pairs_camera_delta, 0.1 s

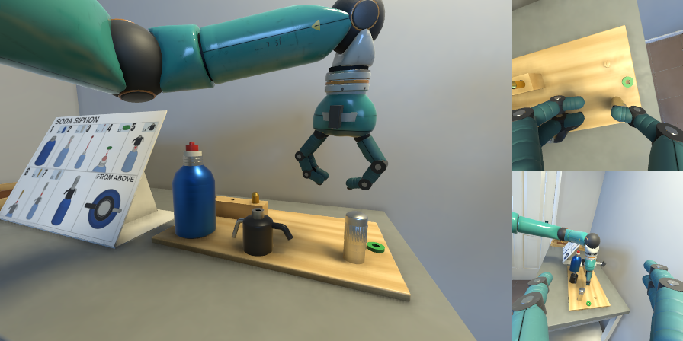R 365 -179 105, -75 -3 67, 61 -43 66, 126, tips 0 -75 146, 12 74 147, -12 74 147. L 135 25 354, 3 94 33, 79 18 -59, 33, tips 0 26 130, 12 -24 130, -12 -24 130. Base. Head 23 8. Camera 197, 0 -99 -15

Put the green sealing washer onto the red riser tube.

L: position x=+28 y=+19 z=-2 rotation rx=-3.0 ry=-0.1 rz=+0.5 grip=+1 thumb thumb_x=+0 thumb_y=+0 thumb_z=+0 index index_x=+0 index_y=-1 index_z=+0 middle middle_x=+0 middle_y=+0 middle_z=-1 | base forward=+0 left=+0 turn_left=+0.0 | head pan=-0.1 tilt=+0.0
